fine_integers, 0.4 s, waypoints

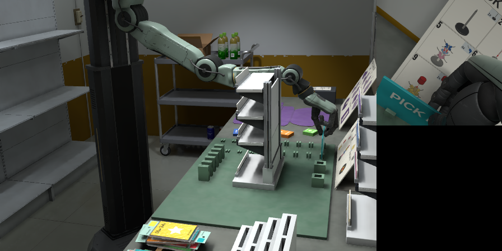R 766 442 101, 0 0 -100, 80 59 0, 0, tips 20 47 148, 31 65 150, 8 65 149, -13 49 74. Base. Camera 1916 -996 705, -79 54 -30, 58 81 -5
76619,44206,10074,14152,28037,37,0,1975,4683,14806,3081,6483,14993,792,6518,14922,-1327,4850,7379,0,0,0

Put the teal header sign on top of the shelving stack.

76902,42671,17772,14220,28085,-138,0,2162,6095,14273,2957,5780,14739,735,5958,14647,-1328,4980,6881,9,0,6
